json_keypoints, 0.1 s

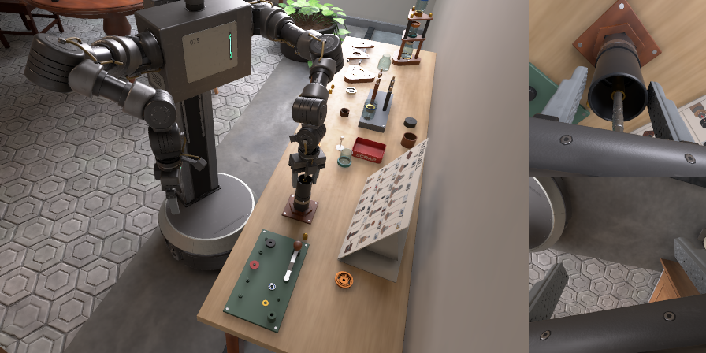R 458 -358 962, 0 0 -100, 83 -56 0, 110. L 587 46 863, 0 0 -100, 40 92 0, 61. Base. Camera 1163 -645 1764, -53 47 -70, 64 77 3
{"right": {"points": [457.7, -357.9, 1081.6, 404.2, -321.4, 961.5, 511.9, -394.2, 961.7]}, "left": {"points": [586.8, 45.8, 983.0, 603.1, 83.0, 863.1, 570.8, 9.0, 862.9]}, "base": [0.0, 0.0, 0.000]}

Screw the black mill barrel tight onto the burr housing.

{"right": {"points": [457.7, -357.6, 1081.3, 404.2, -321.2, 961.1, 511.9, -394.0, 961.4]}, "left": {"points": [587.2, 46.1, 982.7, 592.4, 77.8, 862.7, 582.1, 14.9, 862.6]}}
